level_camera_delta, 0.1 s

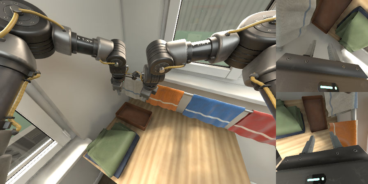R 45 360 412, -7 91 41, 41 -35 84, 51. L -117 376 479, -11 95 30, -14 29 -95, 40. Base. Head 3 39. Camera 743, 0 63 78, 100 0 0

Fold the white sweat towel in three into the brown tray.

R476472534502500501494 L487465536506513505500 B500500500
